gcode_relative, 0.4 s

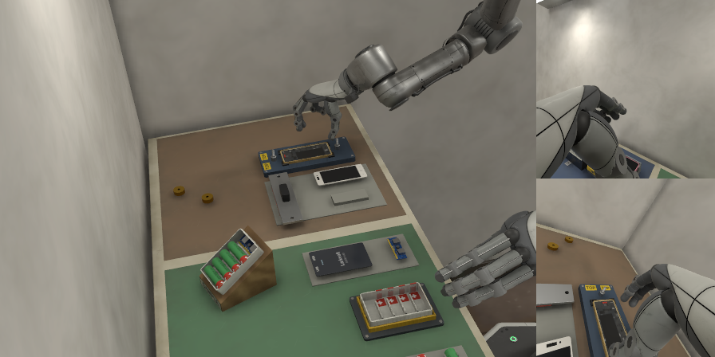R 252 -602 102, 11 -13 -99, 30 -94 16, 64, tips 12 11 134, 26 90 136, 7 91 135, -11 43 71. L 610 68 341, 53 -61 -59, -85 -35 -40, 104, tips 9 10 133, 25 -112 135, 7 -113 135, -11 -113 131. Base. Camera 1149 425 944, -48 -66 -58, -76 64 -10

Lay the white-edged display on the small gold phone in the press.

T1 G91 G1 X-2.5 Y26.9 Z4.1 A-6.5 B5.4 C30.9 S63.8
